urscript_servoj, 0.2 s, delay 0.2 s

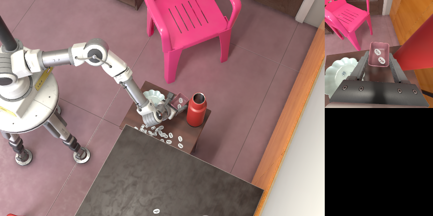R joints 142 -79 136 75 -69 -68 -124, 625 296 70, 17 69 -70, 97 -24 0, 54. Torso joints 163. Camera 894 -408 1943, -16 32 -93, 90 45 0
servoj([2.4748, -1.3817, 2.3673, 1.3030, -1.2019, -1.1932, -2.1652])
rq_move(84)
set_torso([0.163])

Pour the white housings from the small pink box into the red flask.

servoj([2.4476, -1.2812, 2.3412, 1.3715, -1.2625, -1.2178, -2.1322])
rq_move(114)
